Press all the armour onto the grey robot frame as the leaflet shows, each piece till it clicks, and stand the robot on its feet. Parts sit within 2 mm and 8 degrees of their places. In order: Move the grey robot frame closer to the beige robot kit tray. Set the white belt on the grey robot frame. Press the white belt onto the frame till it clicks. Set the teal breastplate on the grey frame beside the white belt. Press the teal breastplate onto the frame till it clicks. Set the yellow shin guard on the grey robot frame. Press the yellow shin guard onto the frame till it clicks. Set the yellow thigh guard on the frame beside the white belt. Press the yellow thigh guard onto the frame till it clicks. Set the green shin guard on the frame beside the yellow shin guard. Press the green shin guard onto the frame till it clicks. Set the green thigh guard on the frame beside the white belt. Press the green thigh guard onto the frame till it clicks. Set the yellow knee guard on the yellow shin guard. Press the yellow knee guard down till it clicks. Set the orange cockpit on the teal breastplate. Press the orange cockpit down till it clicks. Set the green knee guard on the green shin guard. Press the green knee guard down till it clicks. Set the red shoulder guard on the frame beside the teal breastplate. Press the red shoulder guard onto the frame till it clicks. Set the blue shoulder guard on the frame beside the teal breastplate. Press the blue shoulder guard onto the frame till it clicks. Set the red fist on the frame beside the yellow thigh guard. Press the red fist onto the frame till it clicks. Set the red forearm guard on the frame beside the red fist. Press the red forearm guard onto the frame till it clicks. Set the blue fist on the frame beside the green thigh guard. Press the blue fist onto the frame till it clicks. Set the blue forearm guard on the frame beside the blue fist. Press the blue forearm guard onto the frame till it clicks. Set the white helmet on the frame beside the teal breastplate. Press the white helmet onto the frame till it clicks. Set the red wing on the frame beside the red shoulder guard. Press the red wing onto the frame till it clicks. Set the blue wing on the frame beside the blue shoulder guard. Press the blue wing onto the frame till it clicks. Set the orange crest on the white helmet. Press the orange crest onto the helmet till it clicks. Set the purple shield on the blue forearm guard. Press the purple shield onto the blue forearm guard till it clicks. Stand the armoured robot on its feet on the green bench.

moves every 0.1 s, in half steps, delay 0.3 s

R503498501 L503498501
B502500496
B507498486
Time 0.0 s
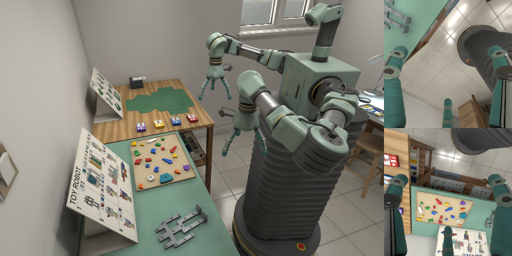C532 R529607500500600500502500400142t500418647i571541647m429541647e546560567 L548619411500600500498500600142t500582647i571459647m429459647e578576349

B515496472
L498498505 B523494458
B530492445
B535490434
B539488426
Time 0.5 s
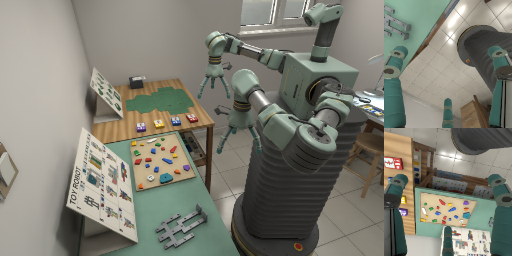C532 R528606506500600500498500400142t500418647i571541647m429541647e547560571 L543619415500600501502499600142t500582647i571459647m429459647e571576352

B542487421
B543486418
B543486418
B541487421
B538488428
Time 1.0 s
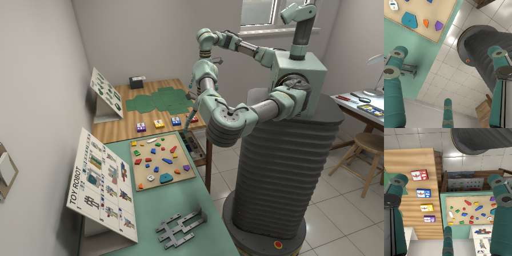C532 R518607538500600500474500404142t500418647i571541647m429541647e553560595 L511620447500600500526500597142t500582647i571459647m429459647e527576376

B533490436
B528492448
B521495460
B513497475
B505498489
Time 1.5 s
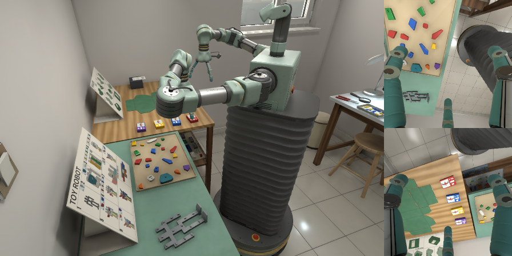C532 R519607574500600500451500413142t500418647i571541647m429541647e567560620 L489620487500600500549500587142t500582647i571459647m429459647e486576415

hold
hold
hold
hold
hold
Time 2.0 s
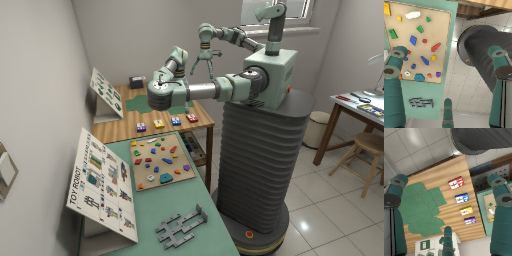C532 R521607582500600500445500416142t500418647i571541647m429541647e573560627 L486619497500600500554500584142t500582647i571459647m429459647e475576429

hold
hold
hold
L505502485500492500500t500495500i495503500m505503500
L504506473500484500500t500488500i489506500m511506500
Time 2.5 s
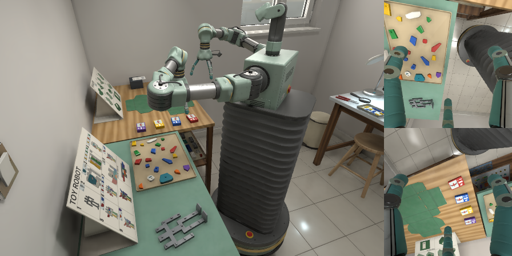C532 R520607582500600500445500416142t500418647i571541647m429541647e573560627 L486620497500600500554500584142t500582647i571459647m429459647e475576429

L503514454500476500500t500488500i490506500m510506500
L505518440500474500500t500490500i491505500m509505500
L505524425500474500500t500494500i490506500m509506500
L506528416500472500500t500495500i490506500m510506500
L506530410500472500500t500495500i490506500m510506500
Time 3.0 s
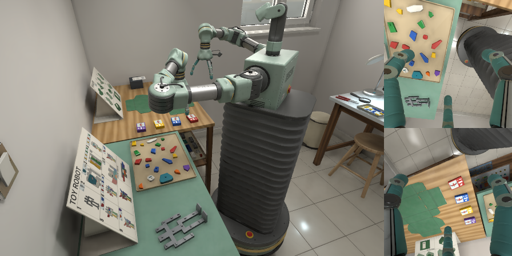C532 R520607581500600500446500416142t500418647i571541647m429541647e573560627 L486621492500600500547500588124t500570647i561465647m439465647e477577426

L507530407500470500500t500494500i490506500m510505500
L507528407498470501500t500493500i490506500m510505500
L507528407498468501500t500492500i490506500m510506500
L507530407498468501500t500491500i490506500m510506500
L507530407500466500500t500491500i490506500m510506500
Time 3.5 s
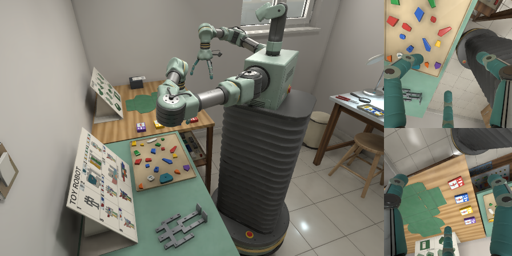C532 R520607581500600500446500416142t500418647i571541647m429541647e573560627 L487627476501600501530499595097t500562647i547473647m453473647e486580408

L507530407500466500500t500491500i489506500m510506500
L507528407500464500500t500491500i489506500m511506500
R503498501 L507528407498464501500t500489500i489506500m511506500
L506530405498464501500t500488500i489506500m511506500
L505530408499462503500t500487500i495503500m505503500
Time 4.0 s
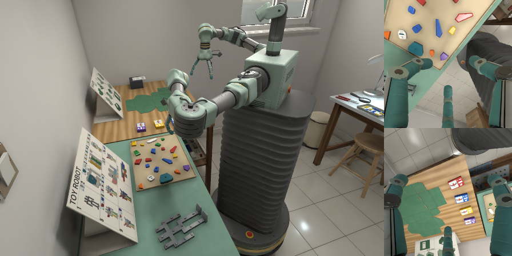C532 R520607581500600500446500416142t500418647i571541647m429541647e573560627 L488633457501600500508500600066t500548647i532481647m467481647e502580391

L505530408501462502500t500487500i495503500m505503500
L507530407500462500500t500487500
L506530405500462500500t500493498i489506496m511507496e581490466
L507528407500462500500t500497500i499500500m501501500
L505528408499460503500t500498500
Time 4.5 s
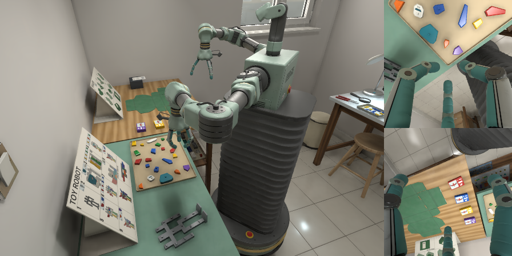C532 R520607581500600500446500416142t500418647i571541647m429541647e573560627 L488640439500600500483500599037t500530647i521488647m478487647e520576378

L507530407498460501500
L507530407498462501500
L506530405500462500500i501500500
L507530407500464500500
L507530407500464500500e550504491
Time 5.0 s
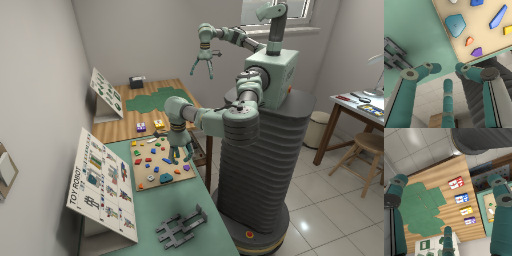C532 R520607581500600500446500416142t500418647i571541647m429541647e573560627 L489646421500600500458500591029t500523647i519489647m480489647e536573372

L507530407498466501500e544508491
L504528406498468501500
L505528408498468501500
L505530408500468500500
L507532407500470500500
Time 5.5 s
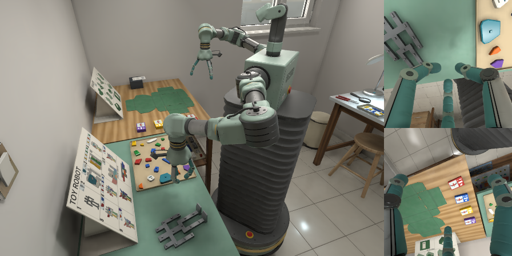C532 R520607581500600500446500416142t500418647i571541647m429541647e573561627 L490652405501600500439500579030t500523647i520489647m480489647e548573370

L505532408501470502500e525516497
L506536410499472503500e516522498
L506542416498472501500e512530497
L505546421498474501500e504530499
L505548436498474501500e497526499
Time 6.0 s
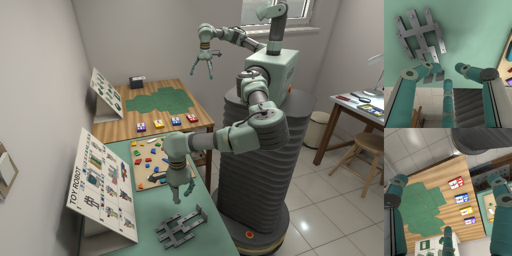C532 R520607581500600500445500416142t500418647i571541647m429541647e573560627 L490659385500600500422500563030t500523647i520489647m480489647e554574369

L504548451498478501500e491524499
Re497504499 L505542468498484501500e490522502
L503534481
L503520492500496500500
hold
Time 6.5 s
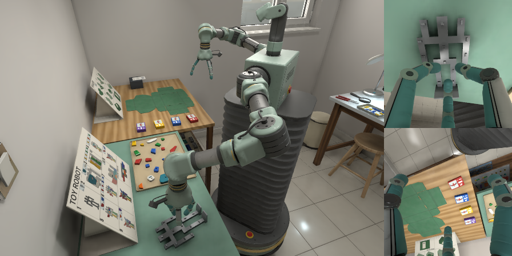C532 R520607581500600500446500416142t500418647i571541647m429541647e573561627 L491668372500600500413500550030t500523647i520489647m480489647e555580369

hold
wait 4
L504494500
hold
hold
hold
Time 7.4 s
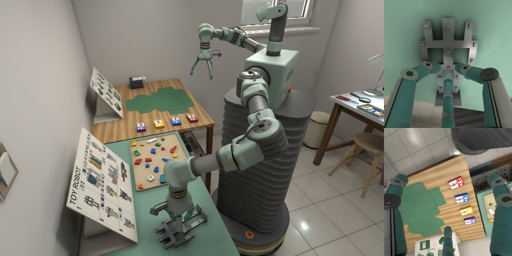C532 R520607581500600500446500416142t500418647i571541647m429541647e573561627 L491672369500600500411500546030t500523647i520489647m480489647e554582369

hold
L501512502
L501526502
L501536502
L500538500
L503530501
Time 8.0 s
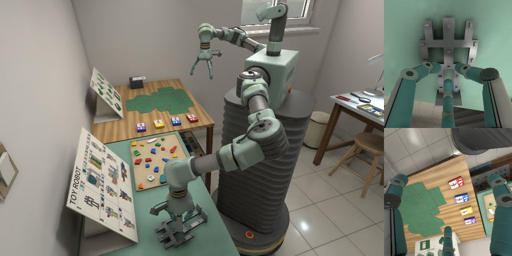C532 R520607581500600500446500416142t500418647i571541647m429541647e572561627 L491673369500600500411501546030t500523647i520489647m480489647e554582369

L503524501
hold
hold
hold
hold
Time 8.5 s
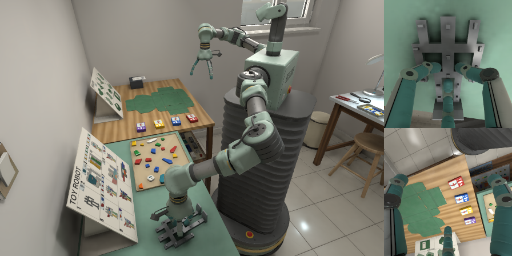C532 R520607581500600500446500416142t500418647i571541647m429541647e572561627 L491680369501600500411501546030t500523647i520489647m480489647e552585369

Lt500491500i492504500m506503500
Lt500497499i498501499m502501499
Lt500495498i493504497m507504497
Lt500494497i490506495m510506495
L502496499t500492497i489507495m511506495
L503490501t500494497i492505496m508504496
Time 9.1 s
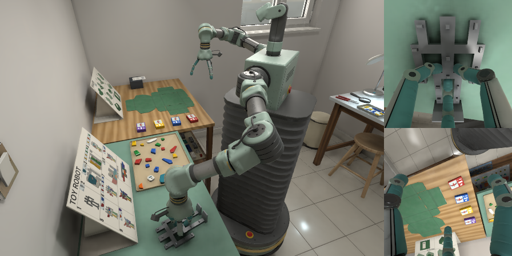C532 R520607581500600500445500416142t500418647i571541647m429541647e572561627 L491680369500600500411501546023t500519647i517490647m483490647e552585369

L503484501t500495498i494504497m506503498
L503476501e508494499
L502474499e508494499
Lm506503497
hold
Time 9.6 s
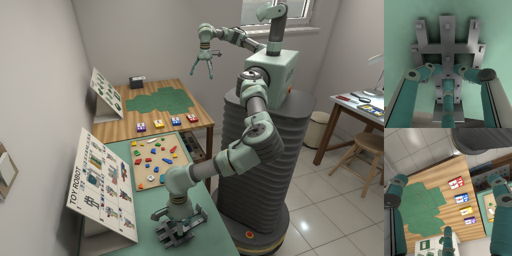C532 R520607581500600500446500416142t500418647i571541647m429541647e573561627 L491680369500600500411500546021t500519646i516491646m484491646e552585369

Lt500494497i493506496m508504496
L503494501t500493497i492506496m509505496
Li491506495m509505495
hold
L501494504
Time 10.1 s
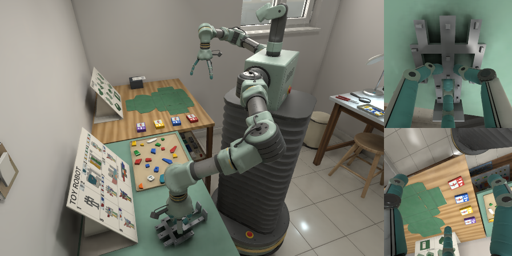C532 R520607581500600500446500416142t500418647i571541647m429541647e573561627 L491677369500600500411500546020t500519646i516491646m485491646e553584369

L497486520
L491476544
L482474580
L476480608e459498505
L472494627e443508509
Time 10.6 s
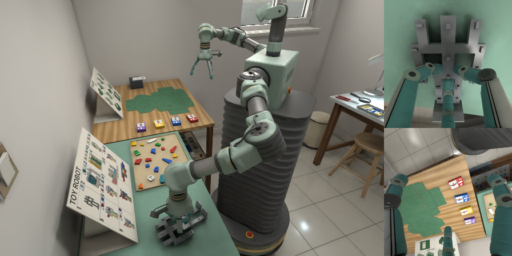C532 R520607581500600500446500416142t500418647i571541647m429541647e573561627 L491677370500600500411501546020t500519646i516491646m485492646e553584369

L470508626e438520511
L477522601e440520513
L485530570e449514511
L493528537
L500520517
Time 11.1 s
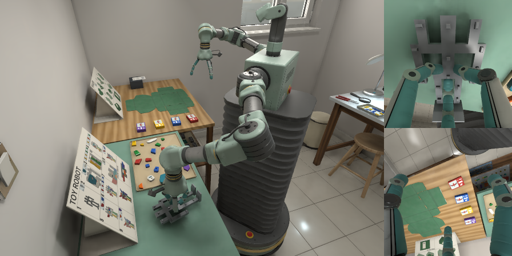C532 R520607581500600500445500416142t500418647i571541647m429541647e573561627 L485675391500600499411501546020t500519646i516491646m485492646e546584370

L502512506
L503506501
hold
Li492507496
hold
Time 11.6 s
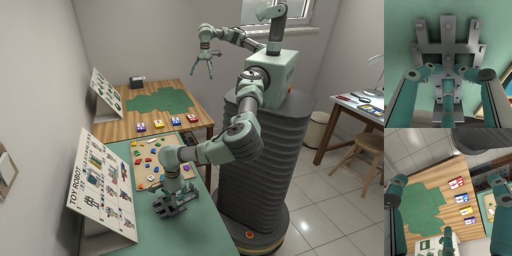C532 R520607581500600500446500416142t500418647i571541647m429541647e572561627 L484680398501600500411501546020t500519646i516491646m485492646e539586371

hold
Lt500496499i495503498m504503498
Lt500499500i499500500m499500500
Lt500501500i501499500m498499500
L503498501t500503500i502499500m498499500
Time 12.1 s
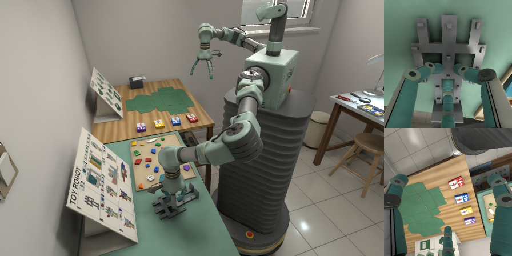C532 R520607581500600500445500416142t500418647i571541647m429541647e573561627 L484681398500600500411500546020t500519646i516492646m485492645e539586372

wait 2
Lt500501500
Li501499500
L503490501
L503476501
L503456501i501499500m499499500
L502438499m498499500
L502430499t500501500i501499500e521486494
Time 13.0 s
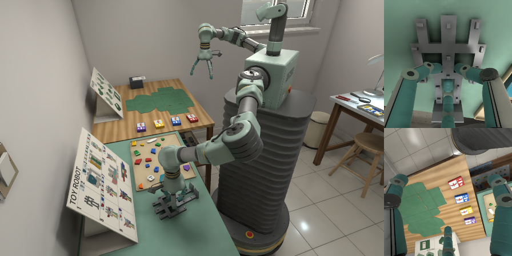C532 R520607581500600500446500416142t500418647i571541647m429541647e572561627 L484680398500600500411500546026t500522646i518490646m483490646e539586372

L503432501m498499500
L504448500m499499501
L503468501
hold
hold
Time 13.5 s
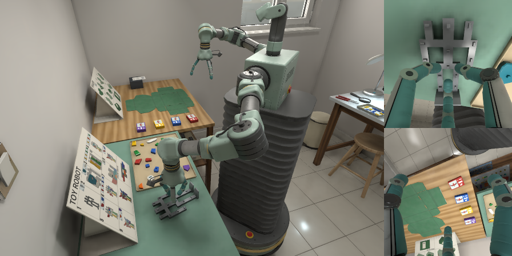C532 R520607581500600500446500416142t500418647i571541647m429541647e572561627 L484670398500600500411500546029t500523646i519489646m481489646e542583371

hold
hold
L496488523t500499500i498501499m503502499
L487482550t500495498i493504497m507504497
L472478588t500499500i498501500m503501499
